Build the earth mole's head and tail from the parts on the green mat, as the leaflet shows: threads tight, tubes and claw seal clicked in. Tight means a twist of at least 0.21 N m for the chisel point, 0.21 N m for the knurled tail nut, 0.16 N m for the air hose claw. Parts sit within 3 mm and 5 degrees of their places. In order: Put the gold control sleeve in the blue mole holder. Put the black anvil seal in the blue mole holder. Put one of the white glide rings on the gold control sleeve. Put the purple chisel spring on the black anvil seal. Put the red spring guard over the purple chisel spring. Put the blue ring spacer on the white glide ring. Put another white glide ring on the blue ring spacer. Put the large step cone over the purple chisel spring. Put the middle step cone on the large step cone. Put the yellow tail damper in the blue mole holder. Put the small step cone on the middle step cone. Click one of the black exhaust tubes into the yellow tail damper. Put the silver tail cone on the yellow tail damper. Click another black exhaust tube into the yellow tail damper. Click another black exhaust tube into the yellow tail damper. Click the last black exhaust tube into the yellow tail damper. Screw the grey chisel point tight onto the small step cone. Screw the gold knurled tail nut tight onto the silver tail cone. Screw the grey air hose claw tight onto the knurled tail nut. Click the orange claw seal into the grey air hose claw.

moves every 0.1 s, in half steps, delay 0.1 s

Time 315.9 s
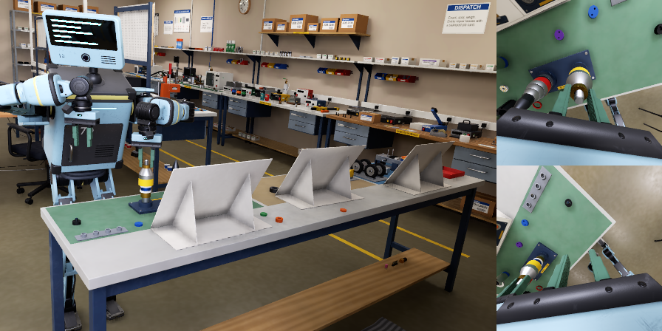C515 R354592617500600500400500499036e279553611 L408613639500600500400500499031e431564712

L501500502500610500500
L501500502500608500500e501496502
L503500501500610500500
L503500501500610500500
L503500501500608500500
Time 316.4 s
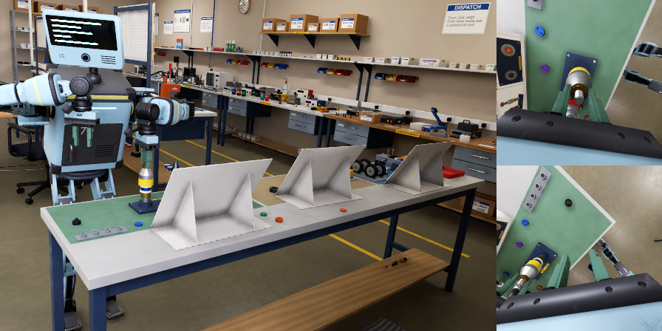C515 R354592617500600500400500499036e279553611 L408613639500600500448500585031e431564712

L503500501500608500500
L503500501500608500500
L503500501500610500500
L503500501500608500500
L502502499500608500500
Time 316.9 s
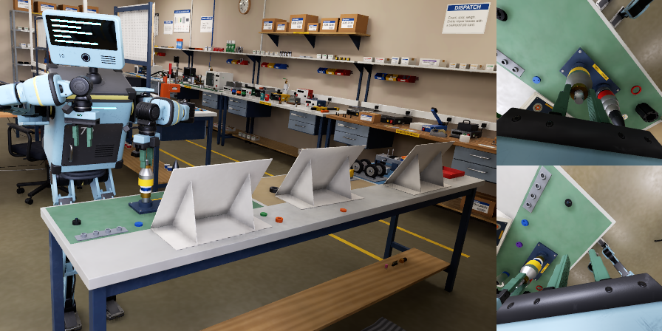C515 R354592617500600500400500499036e279553611 L408613639500600500546500589032e432565712

L500502500500610500500
L499502503500612500500
L501500502500612500500e501494502
L500500500500606500500
L502500499500564500500
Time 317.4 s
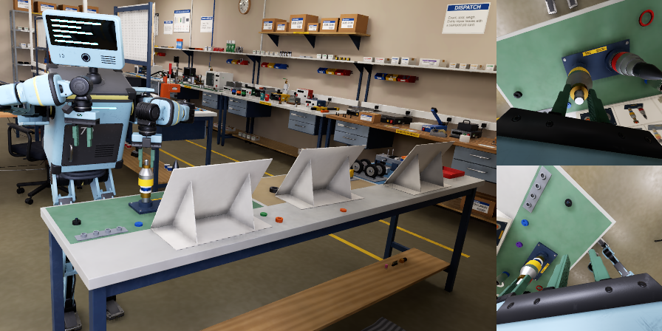C515 R354592617500600500400500499036e279553611 L408613639500600500600500497031e431564712

L500500500500522500500
hold
hold
L500500500500504500510
L500500500500504500508
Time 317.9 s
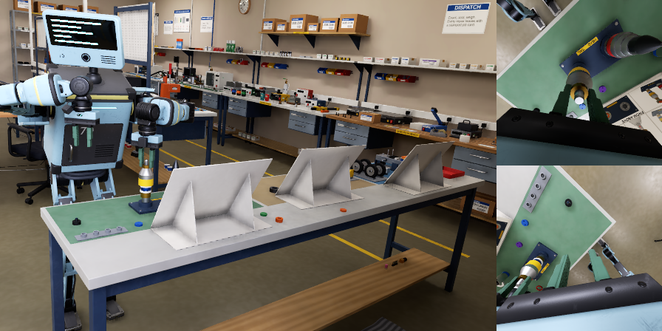C515 R354592617500600500400500499036e279553611 L408613639500600500598500480030e431565712

hold
hold
hold
hold
L501476502500498500500
L507454508500492500530
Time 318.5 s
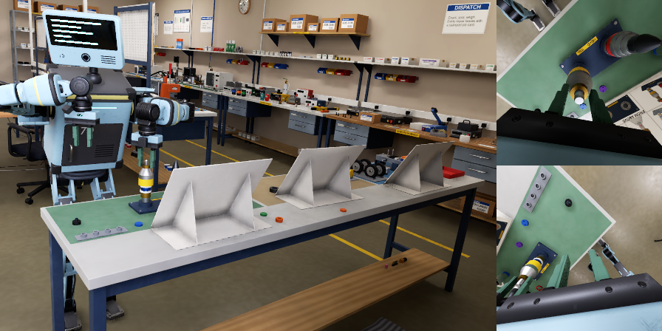C515 R354592617500600500400500499036e279553611 L408613639500600500598500478038e431565712

L524446530500464500500
L541450557500436500500
L556458576500414500500
L561470585501404502500
L563482584501402502500
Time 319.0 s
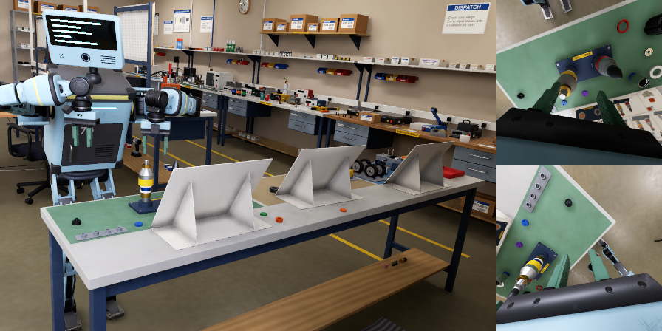C515 R354592617500600500400500499036e279553611 L416601650500600500598500522068e439559722

L563488584500402500500e541492589
L564496586500402500500e536496592
L564504586501400502500e529504589
L564514586503400501500e524510592
L563520584503402501500e518512593
